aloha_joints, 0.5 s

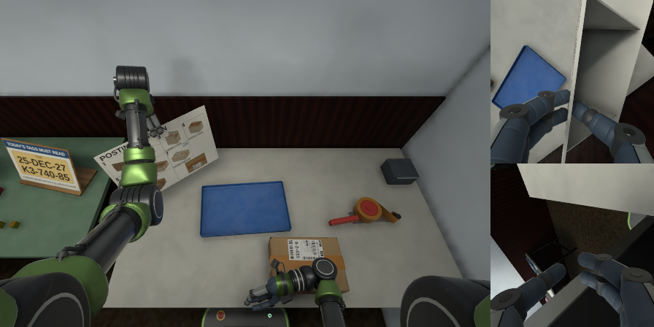R joints 5 -29 96 87 -106 83, 166 -22 178, -33 75 -57, -9 -63 -77, 14, tips 0 -16 146, 12 15 147, -12 16 147. L joints 9 38 80 -14 -92 -154, 683 328 393, -13 -10 -99, 78 61 -17, 0, tips 0 5 144, 12 -9 146, -12 -10 146. Torso joints 783. Base. Head 0 55. Camera 106 1 1018, 57 0 -82, 0 -100 0
[0.150, 0.671, 1.403, -0.249, -1.598, -2.696, 0.00, 0.000, 0.005, 0.144, 0.012, -0.009, 0.146, -0.012, -0.010, 0.146, 0.088, -0.508, 1.679, 1.511, -1.856, 1.444, 0.11, 0.000, -0.016, 0.146, 0.012, 0.015, 0.147, -0.012, 0.016, 0.147, 0.783, 0.000, 0.000, 0.000, 0.001, 0.960]

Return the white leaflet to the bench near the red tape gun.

[0.149, 0.719, 1.435, -0.251, -1.679, -2.717, 0.00, 0.000, -0.005, 0.139, 0.012, 0.002, 0.142, -0.012, 0.000, 0.142, 0.089, -0.508, 1.680, 1.511, -1.856, 1.444, 0.11, 0.000, -0.016, 0.146, 0.012, 0.015, 0.146, -0.012, 0.015, 0.146, 0.783, 0.000, 0.000, 0.000, 0.003, 0.960]
